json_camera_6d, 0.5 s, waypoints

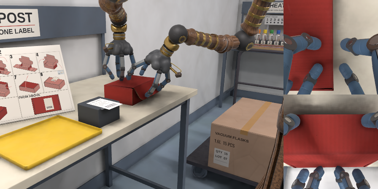R 15 -57 1336, -50 71 50, -85 -30 -42, 146, tips 0 -84 179, 84 -1 179, 0 82 179, -83 0 179. L -108 -94 1405, 0 96 29, -97 7 -23, 57, tips 0 38 179, 38 1 179, -1 -38 179, -38 0 179. Base. Camera 1264, 0 -96 -29
{"right": {"position": [0.015, -0.057, 1.336], "rotation": [0.150, 0.635, -0.757, -0.853, -0.303, -0.424], "gripper": 0.146, "thumb": [0.000, -0.084, 0.179], "index": [0.084, -0.001, 0.179], "middle": [0.000, 0.082, 0.179], "ring": [-0.083, 0.000, 0.179]}, "left": {"position": [-0.108, -0.094, 1.405], "rotation": [0.239, 0.276, -0.931, -0.971, 0.070, -0.228], "gripper": 0.057, "thumb": [0.000, 0.038, 0.179], "index": [0.038, 0.001, 0.179], "middle": [-0.001, -0.038, 0.179], "ring": [-0.038, 0.000, 0.179]}, "base": [0.000, 0.000, 0.000]}

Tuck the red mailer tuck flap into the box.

{"right": {"position": [0.007, -0.050, 1.344], "rotation": [0.136, 0.661, -0.738, -0.839, -0.319, -0.441], "gripper": 0.146, "thumb": [0.000, -0.083, 0.179], "index": [0.084, -0.001, 0.179], "middle": [0.000, 0.082, 0.179], "ring": [-0.083, 0.000, 0.179]}, "left": {"position": [-0.108, -0.086, 1.406], "rotation": [0.238, 0.282, -0.930, -0.971, 0.059, -0.231], "gripper": 0.061, "thumb": [0.000, 0.038, 0.178], "index": [0.040, 0.000, 0.180], "middle": [0.000, -0.042, 0.181], "ring": [-0.039, 0.000, 0.179]}, "base": [0.000, 0.000, 0.000]}
